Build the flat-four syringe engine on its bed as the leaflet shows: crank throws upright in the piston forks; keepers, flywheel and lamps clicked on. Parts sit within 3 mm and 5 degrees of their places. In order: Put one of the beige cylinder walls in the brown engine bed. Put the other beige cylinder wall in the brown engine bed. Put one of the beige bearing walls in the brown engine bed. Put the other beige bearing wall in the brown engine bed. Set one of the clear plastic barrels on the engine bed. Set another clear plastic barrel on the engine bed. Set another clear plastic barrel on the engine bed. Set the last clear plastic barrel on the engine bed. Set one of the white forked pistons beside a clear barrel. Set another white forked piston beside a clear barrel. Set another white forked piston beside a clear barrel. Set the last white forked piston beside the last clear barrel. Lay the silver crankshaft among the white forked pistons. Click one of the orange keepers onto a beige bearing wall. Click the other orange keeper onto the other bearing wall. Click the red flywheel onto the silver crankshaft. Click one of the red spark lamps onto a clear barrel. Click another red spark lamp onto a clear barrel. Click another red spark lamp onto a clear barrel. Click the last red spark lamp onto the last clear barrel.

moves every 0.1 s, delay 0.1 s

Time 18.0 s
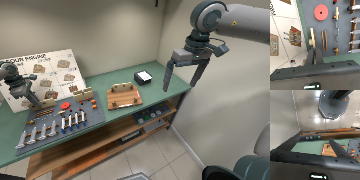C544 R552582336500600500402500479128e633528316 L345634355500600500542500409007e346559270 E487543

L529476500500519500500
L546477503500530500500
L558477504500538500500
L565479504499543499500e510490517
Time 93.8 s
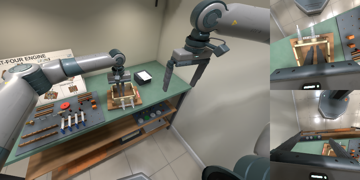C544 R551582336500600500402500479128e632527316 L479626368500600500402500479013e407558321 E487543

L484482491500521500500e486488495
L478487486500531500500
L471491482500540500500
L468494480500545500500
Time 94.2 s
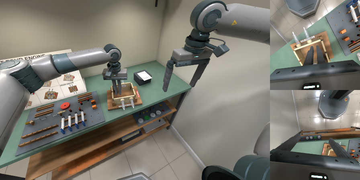C544 R551582336500600500402500479128e632527316 L473620366500600500400500506013e403554320 E487543

L467497479500547500500
L467499479500548500510e468502484
L467501479500548500500e469499483
L467501479500549500500e469502482
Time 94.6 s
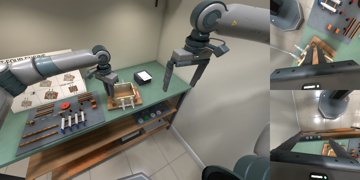C544 R551582336500600500402500479128e632528316 L462620359500600501420500559023e391554314 E487543

L466502479499549500500e470502481
L467503479499548500500
L466505479500548501500
L467505479500548500500
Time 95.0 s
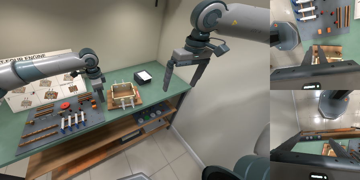C544 R551581336500600500402500479128e633527316 L450620352500600500467500594023e379554307 E487543

L467505479500549500500
L467506478500548500500
L467508478500548500500e473503475
L467509479500548501500
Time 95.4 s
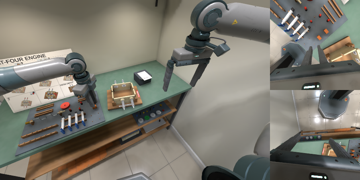C544 R551581336500600500402500479128e633527316 L439622345500600500525499597023e369556299 E487543

L468510480500547501500
L469511481500545500500
L473512483499539500500
L477513485499533500500
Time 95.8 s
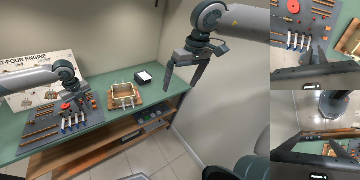C544 R551582336500600500402500479128e633527316 L429626339500600500568500573023e359558290 E487543

L483514488500525500500
L488514491500518500500
L494509495
L498504498500504500500
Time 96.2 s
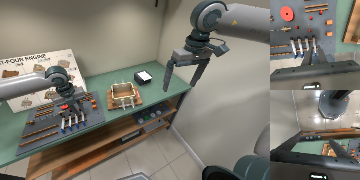C544 R552582336500600500402500479128e633527316 L422632335500600500590500544023e354560283 E487543

hold
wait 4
L501499499
hold
hold
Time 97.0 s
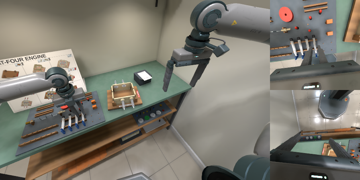C544 R552582336500600500402500479128e633527316 L421632335500600500591500542023e354561283 E487543

hold
L500508499
L500516499
L500521498
L500518499
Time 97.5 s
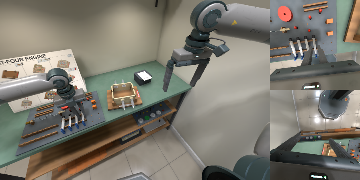C544 R551582336500600500402500479128e633527316 L422635335500600500591500542023e354562283 E487543

L500513499
L500508499
hold
hold
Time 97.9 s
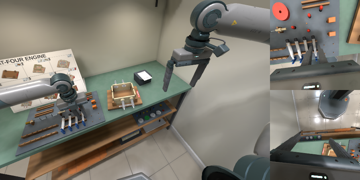C544 R552582336500600500402500479128e633527316 L422640335500600500591500542023e355565283 E487543

hold
L500499499500500500477
hold
hold
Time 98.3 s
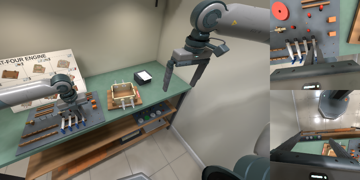C544 R552582336500600500402500479128e633527316 L422641335500600500591500542008e355566283 E487543

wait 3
L500489499
L501481500e501486503
L506477505500501500500e505487508
L513479511500502500500e512490516
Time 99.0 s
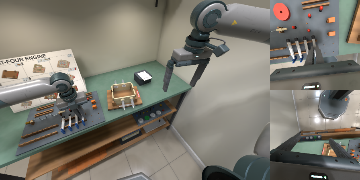C544 R552582336500600500402500479128e633527316 L422638335500600500591500542008e355564283 E487543

L525478521500504500500e522490528
L535474531500505500500
L544468539500506500500
L550466543501506500500
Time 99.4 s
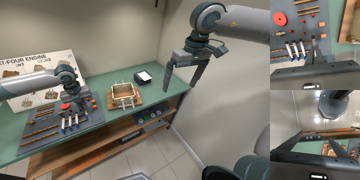C544 R552582336500600500402500479128e633528316 L427632340500600500592500539008e361560291 E487543

L552467544501506500500
L551470544501506500500
L547475541501506500500e554485537
L542482537501506500500e549487530
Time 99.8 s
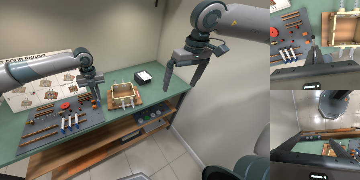C544 R551582336500600500402500479128e632527316 L447619357500600499595500532008e378554307 E487543

L536488531501505500500
L531493527501504500500
L526499523501504500500
L522504520
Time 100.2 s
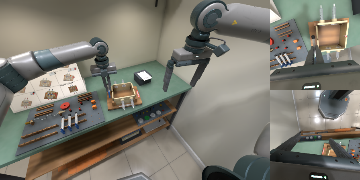C544 R551582336500600500402500479128e632527316 L461614369500600499597501525008e395550316 E487543

L518510516501503500500
L514514512
L509518507
L504518503
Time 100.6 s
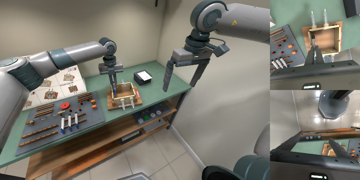C544 R551582336500600500402500479128e632527316 L468617375499600499598501522008e404552320 E487543

L502513501
hold
hold
L499499498
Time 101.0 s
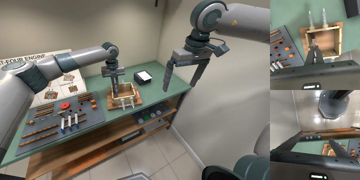C544 R551582336500600500402500479128e632527316 L470622377500600500598501522008e406555321 E487543

hold
L499501498
L499509499
L499519499
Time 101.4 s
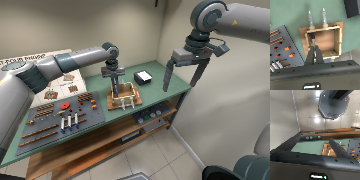C544 R551582336500600500402500479128e632527316 L469623377500600500598500522008e405555321 E487543

L499524500
L499523500
L499515502
L498508504
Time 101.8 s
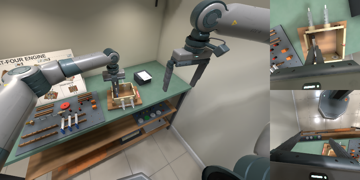C544 R551582336500600500402500479128e632527316 L469631377500600499598501522008e406560321 E487543

L497501506e504498501
L497499506
L498498506
L498499506
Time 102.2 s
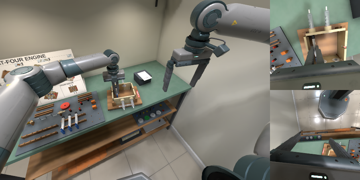C544 R551582336500600500402500479128e632527316 L469632379500600499598501522008e407560321 E487543

hold
L499499501
hold
hold
